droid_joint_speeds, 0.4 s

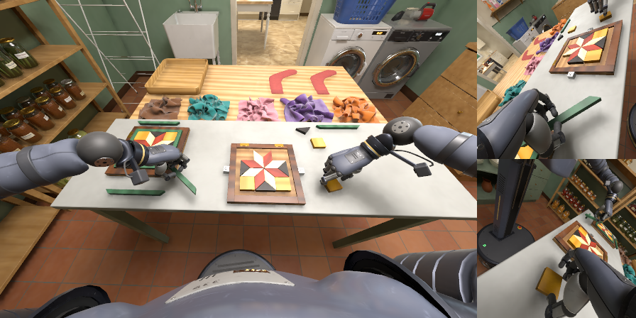R joints 93 89 -108 111 123 -70 -87, 350 -355 24, -1 1 -100, -14 99 1, 35, tips 15 12 111, 15 81 112, 6 43 74, -10 40 66, -21 39 59. L joints 86 67 -97 131 71 -48 22, 419 161 56, -3 -2 -100, -67 74 1, 4, tips 18 -33 107, 19 -59 108, 7 -45 63, -11 -42 56, -22 -42 51. Torso joints 660. Camera 123 -8 503, 60 -6 -80, -11 -99 0

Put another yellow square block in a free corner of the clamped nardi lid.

[0.00, 0.00, 0.00, 0.00, -0.01, -0.02, -0.02, 0.63, 0.000, 0.000, 0.000, 0.000, 0.000, 0.000, 0.000, 0.000, 0.000, 0.000, 0.000, 0.000, 0.000, 0.000, 0.000, -0.14, -0.88, 0.08, 0.28, -0.94, -0.84, 1.79, 1.00, 0.000, 0.000, 0.000, 0.000, 0.000, 0.000, 0.000, 0.000, 0.000, 0.000, 0.000, 0.000, 0.000, 0.000, 0.000, -0.001]
